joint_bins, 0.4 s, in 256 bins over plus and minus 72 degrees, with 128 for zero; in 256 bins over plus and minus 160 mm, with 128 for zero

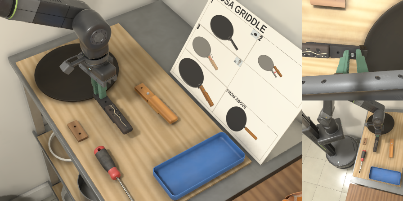R joints 27 38 83 0 58 170, 486 -289 60, 1 0 -100, 29 96 0, 14. Torso joints 418. Camera -215 -880 996, 58 35 -73, 52 -86 0

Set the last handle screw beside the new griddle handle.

128 128 128 128 128 128 0 128
